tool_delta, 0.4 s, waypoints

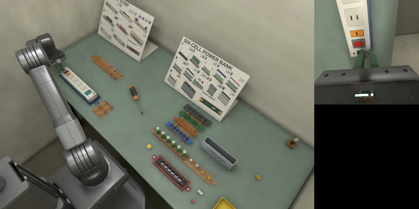R -583 1066 944, 0 100 0, -71 0 -71, 13. Base. Camera 1944, 1 84 54, 100 -1 0

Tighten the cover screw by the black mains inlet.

R499500500500500505510 B500500500
